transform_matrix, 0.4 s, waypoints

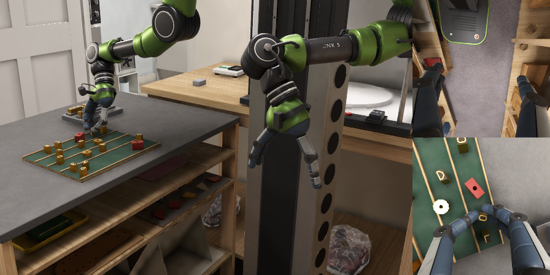R 191 -559 41, 32 -19 -93, -6 -98 18, 9, tips 0 -13 146, 12 10 145, -12 16 147. L 224 189 139, 0 0 -100, 0 100 0, 126, tips 0 75 145, 12 -74 147, -12 -74 147. Base. Camera 955 643 533, -69 -63 -36, -68 74 0
right matrix: 0.945 -0.057 0.321 0.191 0.004 -0.983 -0.186 -0.559 0.326 0.177 -0.929 0.041; gripper: 0.009; thumb: 0.000 -0.013 0.146; index: 0.012 0.010 0.145; middle: -0.012 0.016 0.147
left matrix: -1.000 0.004 0.001 0.224 0.004 1.000 -0.002 0.189 -0.001 -0.002 -1.000 0.139; gripper: 0.126; thumb: 0.000 0.075 0.145; index: 0.012 -0.074 0.147; middle: -0.012 -0.074 0.147
base: 0.000 0.000 0.000

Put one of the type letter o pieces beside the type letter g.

right matrix: 0.935 -0.202 0.290 0.184 -0.138 -0.965 -0.225 -0.571 0.325 0.170 -0.930 0.085; gripper: 0.000; thumb: 0.000 -0.010 0.145; index: 0.012 0.009 0.145; middle: -0.012 0.010 0.145
left matrix: -1.000 0.004 0.001 0.224 0.004 1.000 -0.003 0.189 -0.001 -0.003 -1.000 0.139
